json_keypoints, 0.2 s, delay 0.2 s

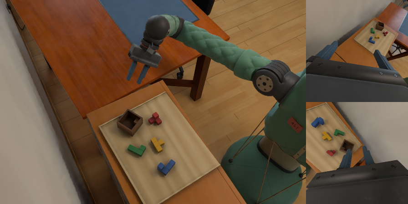R 578 -575 273, 69 12 -72, 62 -62 49, 33. L 747 5 311, 26 -78 -57, -95 -30 -2, 110. Camera 979 -54 1216, -35 -37 -86, -72 69 0
{"right": {"points": [495.7, -589.6, 358.8, 561.7, -558.8, 259.8, 594.6, -591.8, 285.9]}, "left": {"points": [715.9, 98.1, 380.1, 684.8, -14.7, 309.8, 808.8, 24.4, 312.5]}}

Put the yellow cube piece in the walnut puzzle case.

{"right": {"points": [497.2, -517.7, 313.0, 556.1, -507.1, 205.6, 596.2, -514.5, 240.2]}, "left": {"points": [715.8, 98.1, 380.0, 684.8, -14.8, 309.8, 808.8, 24.4, 312.6]}}
